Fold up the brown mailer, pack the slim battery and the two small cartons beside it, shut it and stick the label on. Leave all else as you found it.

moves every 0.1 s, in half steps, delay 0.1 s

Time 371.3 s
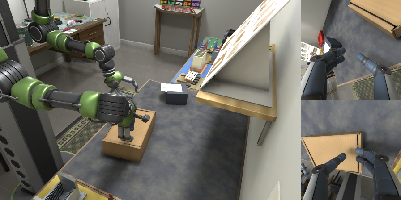C534 R485635399507597523475524406021t500480645i512518647m488519647e396579397 L485642481578563498439575475024t500520645i512480646m488478646e374581520

R498502504501500502500 L593510615532520473500t500503501i500499501m500500501
L597512610529518475500i500499500
R500500503 L595516597525514480500
L586520574t500501500
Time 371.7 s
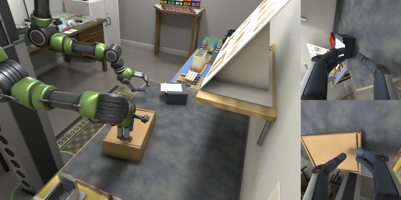C534 R485635399506597523475524406021t500480645i512518647m488519647e395579396 L499643498586551498449586495026t500522645i512480647m488479647e376582512

L566520549
L540514526
hold
hold
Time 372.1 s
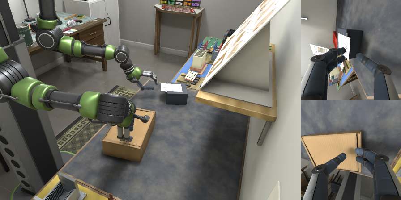C534 R485635399506597524475524406021t500480645i512518647m488519647e396579396 L509645505588548498452588501026t500522645i512479646m488479647e386584508

hold
L501502504
L503504505500500497500t500497500i500503500m500503500
L511516505499500488500t500494498i500504499m500505498
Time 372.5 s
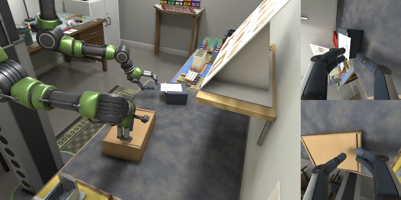C534 R485635399506597524475524406021t500480645i512518647m488519647e395579396 L510646505588548498452588501026t500522645i512479646m488479647e386585508

L521526502498500477500t500498500i500503500m500503500
L531530503500500468500t500494498i500505499m500506498
L538524502499500464500t500502501i500499501m500499501
L541518503500500461500t500495499i500504499m500504499
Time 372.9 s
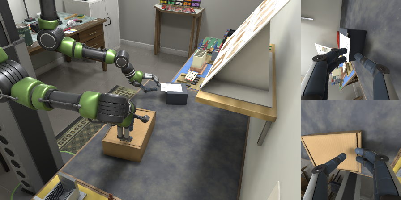C534 R485635399506597524475524406021t500480645i512518647m488519647e395579396 L513648505593537498463593501016t500517644i512483646m488484646e387585508

L541512503499500464500t500503502i500498501m500498501
L530508504499500474500t500502501
hold
Li500499500
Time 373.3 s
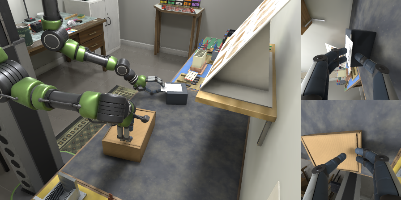C534 R485635399506597524475524406021t500480645i512518647m488519647e395579396 L520650505598519498481598501019t500518645i512482647m488483646e392585509

Lt500496500i500504500m500504500
Lt500495500i500505500
Lt500495500i500505500m500505500
Lt500495500i500505500m500505500
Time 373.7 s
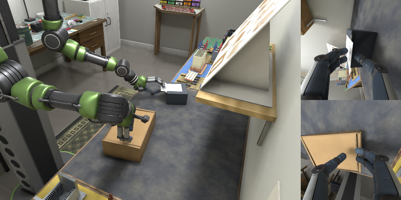C534 R485635399506597524475524406021t500480645i512518647m488519647e395579396 L520649505598518498482598500013t500515645i512485647m488486646e392585509

Lt500495500i500505500m500505500
Lt500495500i500505500m500505500
Lt500495500i500505500m500505500
Lt500495500i500506500m500505500
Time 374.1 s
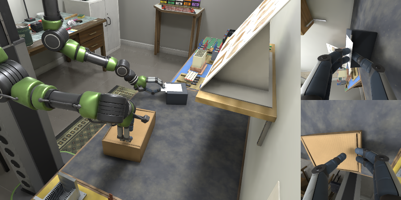C534 R485635399506597524475524406021t500480645i512518647m488519647e395579396 L520649505598518498482598501001t500509646i512491647m488491647e392585509

Lt500498499i500502499m500502499
Lt500491495i500508496m500508496
Lt500483489i500514492m500514492
Lt500479487i500518491m500517491
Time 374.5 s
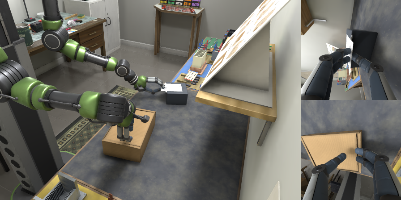C534 R485635399506597524475524406021t500480645i512518647m488519647e395579396 L520649505598518498482598501000t500507645i512493647m488493646e392585509

Li500517491
Lt500481489m500517492
Li500517491
L496500505
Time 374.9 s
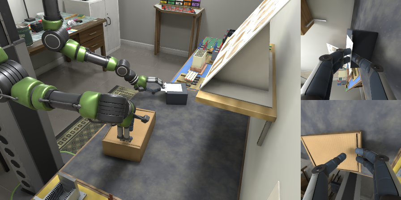C534 R485635399506597524475524406021t500480645i512518647m488519647e395579396 L520649505598518498482598501000t500506644i512493646m488493646e392585509

L493490505
L486480505
L475472506
L465466505
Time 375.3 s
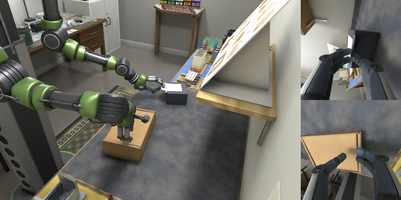C534 R485635399506597524475524406021t500480645i512518647m488519647e395579396 L520647505598518498482598501000t500505643i512493646m488494646e391585509

L465460505
L463464497
L462466478
L455470451498504501500
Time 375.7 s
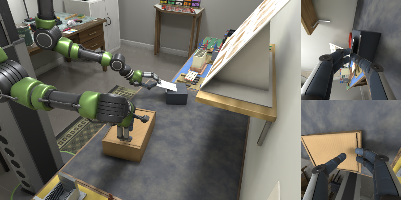C534 R485635399506597524475524406021t500480645i512518647m488519647e395579396 L514641504598518498482598501000t500505643i512493646m488494646e384584509

L447470425498508501500
L442472407498512501500
L438474395498514501500
L438476392498516501500
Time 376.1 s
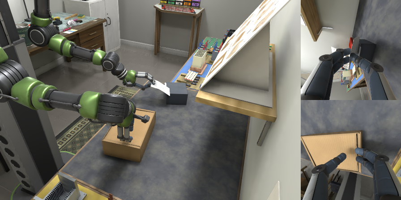C534 R485635399506597524475524406021t500480645i512518647m488519647e396579396 L505636492598519495481598501000t500505643i512493646m488494646e376582513

L439478389498516501500
L441482388498518501500
L441484388498518501500
L441488385498520501500
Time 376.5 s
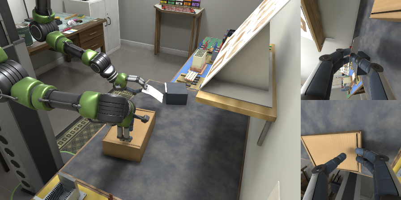C534 R485635399506597524475524406021t500480645i512518647m488519647e396579396 L495632473597520486480598502000t500505643i512493646m488494646e374580523

L441490385500518503500
L440494383501516502500
L440496383501514502500t500482491i500518491m500517491
R502502513 L440502383
